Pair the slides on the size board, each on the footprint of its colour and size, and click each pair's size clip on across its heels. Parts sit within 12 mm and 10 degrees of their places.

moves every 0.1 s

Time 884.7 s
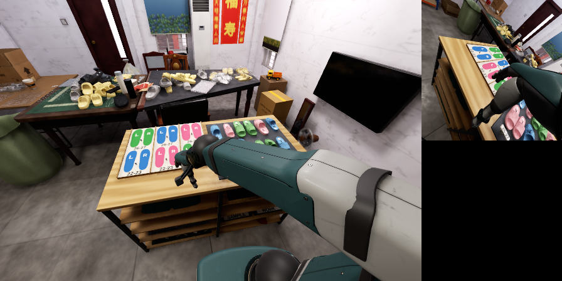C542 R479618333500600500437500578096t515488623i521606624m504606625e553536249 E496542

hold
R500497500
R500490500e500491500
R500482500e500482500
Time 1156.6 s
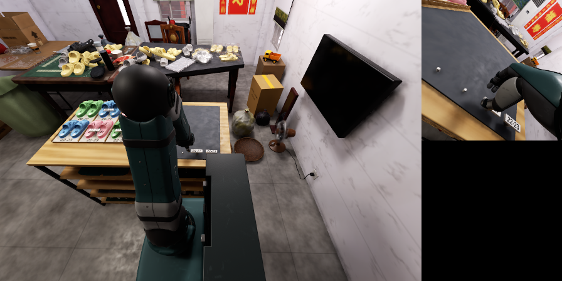C550 R471669379500600500503500600029t515525625i521569626m504569625e471539307 E410550

B473500501
B480500501
B487500501
B494500500
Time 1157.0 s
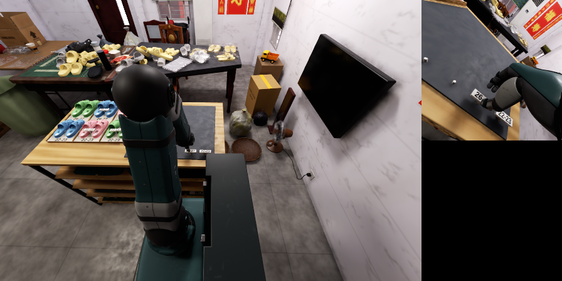C550 R471669379500600500503500600029t515525625i521569626m504569625e472539307 E410550

hold
hold
hold
R501500500
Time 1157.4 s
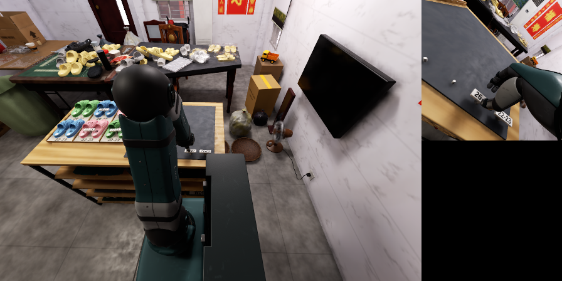C550 R471669379500600500503500600029t515525625i521569626m504569625e473539307 E410550

hold
hold
R501503499
R502507499
R502511499500501500500
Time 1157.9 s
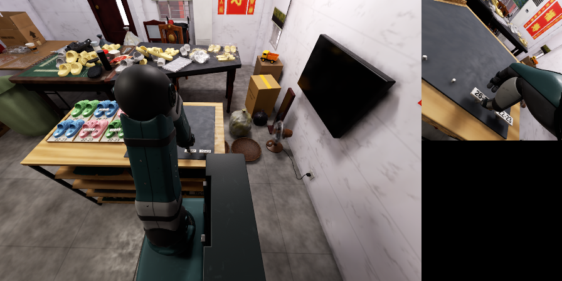C550 R472670378500600500503500600029t515525625i521569626m504569625e473540309 E410550

R501514499
R501514499
R500510500
R500505500
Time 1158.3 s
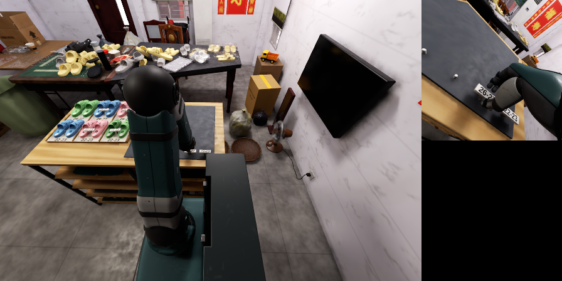C550 R472676378500600500504500600029t515525625i521569626m504569625e473542314 E410550

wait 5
R499500500
hold
hold
hold
Rt500506500i500494500m500495500
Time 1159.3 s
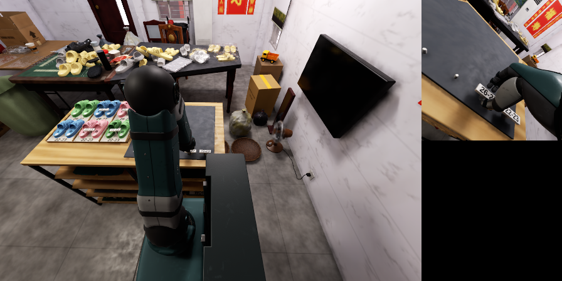C550 R472676378500600500504500600029t515525625i521569626m504569625e473543314 E410550

R500501500
Rt500506500i500494500m500495500
Rt500505500i500493500m500495500
Rt500500499i500494500m500495500
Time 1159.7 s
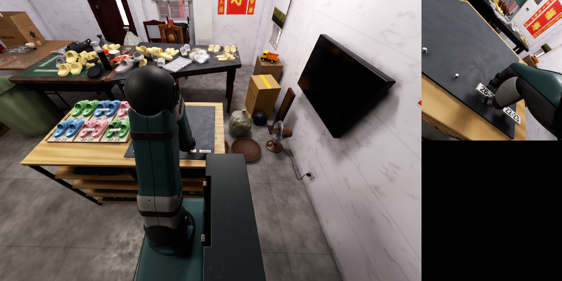C550 R472676378500600500504500600017t515530625i521562626m504563626e473543315 E410550

R500499500t500500499i500498499m500494499
R500492501t501509498i500495498m500498499
R500484503t502518495i500492497m500498498
R499474511t502524493i500488496m500497498
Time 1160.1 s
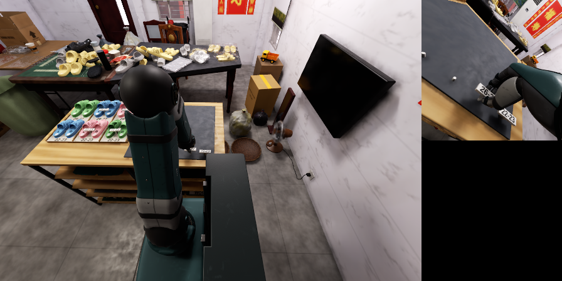C550 R472672379500600500504500600015t515531624i521561626m504562625e473541312 E410550

R499468521500499500500t502521493m501495497
R498468535i499487495
R497473548500499500500m500493497
R496484559500499500500
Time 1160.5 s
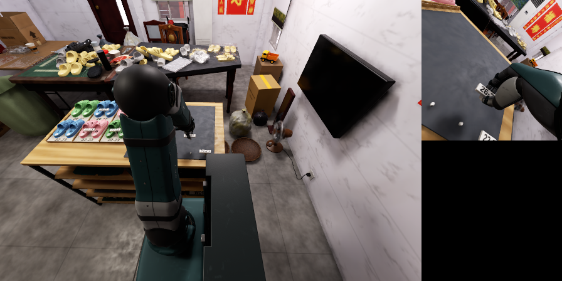C550 R471659396500600500502500600015t515532624i522561626m504562625e472539308 E410550

R495494566500499500500
R495499570500499500500
R494500570501499500500
R493500570501498500500
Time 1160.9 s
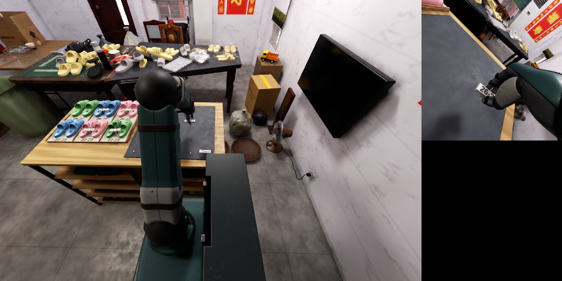C550 R468658425500600499500501600015t515532624i521561626m504562625e472550325 E410550

R492500570
R491501569501499500500
R491501565502499500500
R492502556502499500500
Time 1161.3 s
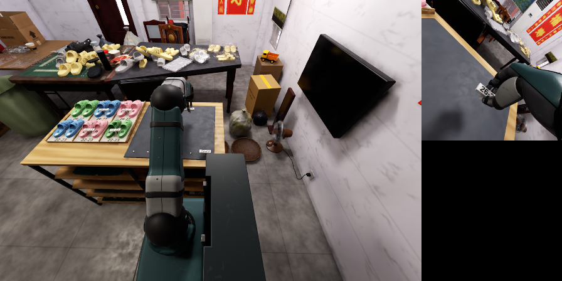C550 R465658454500600499498501600015t515532624i521561626m504562625e471568343 E410550

R493504545
R495507531501499500500
R497509519
R499507508
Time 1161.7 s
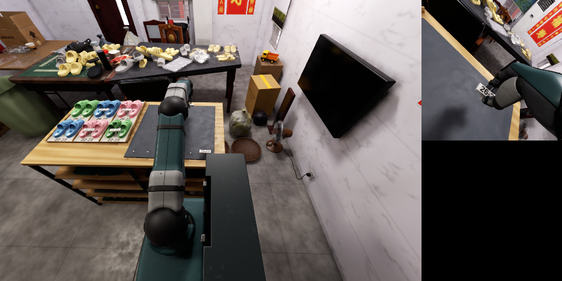C550 R463661466500600499497501600015t515532624i521561626m504562625e470584352 E410550

R499503502
hold
R500500500501500500500
hold
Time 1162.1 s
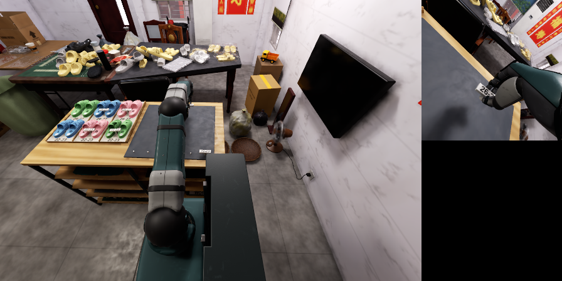C550 R463662466500600500497500600015t515532624i521561626m504562625e469585352 E410550

hold
hold
B503500500
B508500500
B514500500
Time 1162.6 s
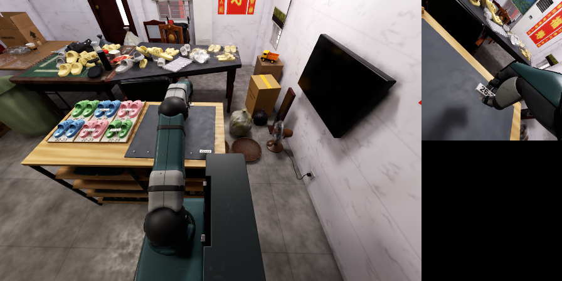C550 R462662466500600500497500600015t515532624i521561626m504562625e469585352 E410550

B520500499
B525500499
B530500498
B536500498
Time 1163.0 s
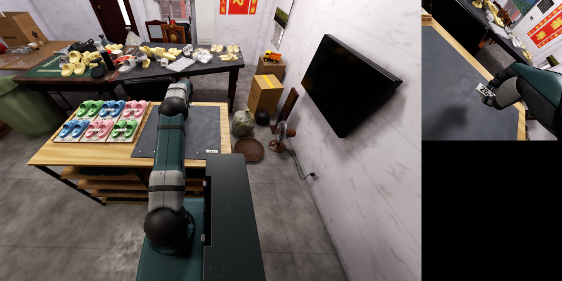C550 R463662466500600500497500600015t515532624i521561626m504562625e469585352 E410550

B541500498
B546500498
B550500498
B555500498
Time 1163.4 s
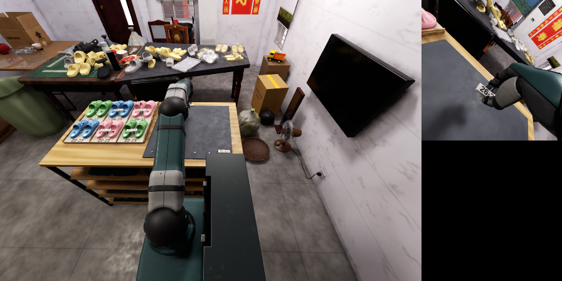C550 R463662466500600500497500600015t515532624i521561626m504562625e469585352 E410550

B559500498
B562500498
B564500497
B567500497
